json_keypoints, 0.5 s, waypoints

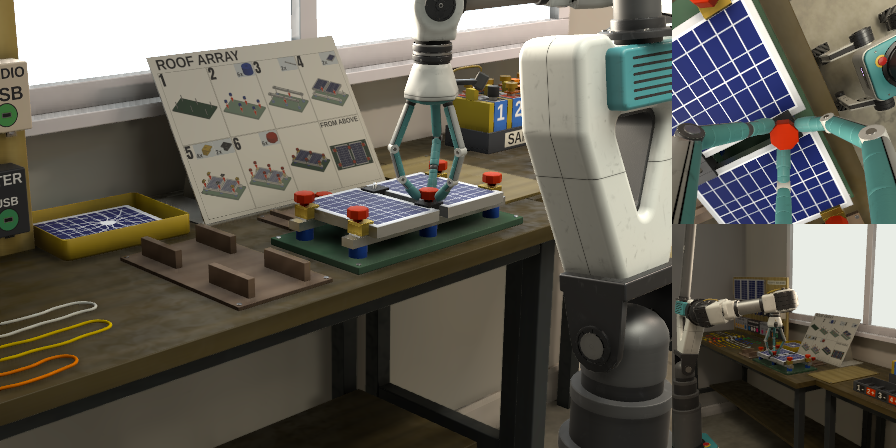R 467 -155 70, 0 0 -100, -54 84 0, 25, tips 0 -18 199, 16 10 199, -17 9 199. Base. Camera -685 1087 525, 71 -64 -29, -67 -74 0
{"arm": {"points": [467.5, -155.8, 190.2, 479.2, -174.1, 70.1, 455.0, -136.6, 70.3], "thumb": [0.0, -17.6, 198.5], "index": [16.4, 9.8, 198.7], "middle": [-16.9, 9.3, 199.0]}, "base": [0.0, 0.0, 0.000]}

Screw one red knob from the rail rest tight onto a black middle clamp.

{"arm": {"points": [467.2, -155.0, 191.0, 460.4, -177.5, 71.1, 474.2, -132.8, 71.0], "thumb": [0.0, -18.8, 198.6], "index": [17.9, 10.9, 198.9], "middle": [-18.0, 9.3, 199.1]}, "base": [-0.1, 0.2, 0.000]}
